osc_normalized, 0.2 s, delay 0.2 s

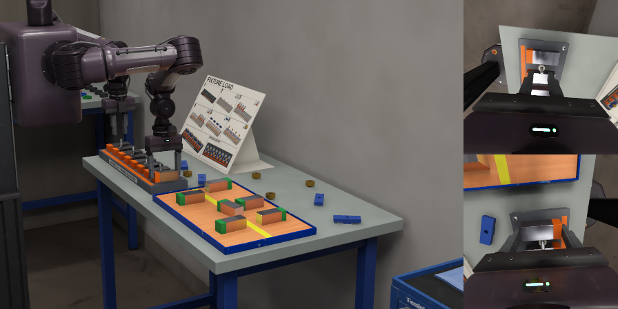R 399 -60 36, -4 -10 -99, -100 0 4, 79. L 394 320 88, 0 0 -100, 100 0 0, 29. Base. Camera -493 -2098 744, 47 84 -28, 87 -49 0

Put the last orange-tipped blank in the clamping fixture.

[-0.007, 0.012, -0.001, 0.011, -0.016, 0.000, -0.25, 0.000, 0.000, 0.000, 0.000, 0.000, 0.000, 0.48, 0.000, 0.000, 0.000]
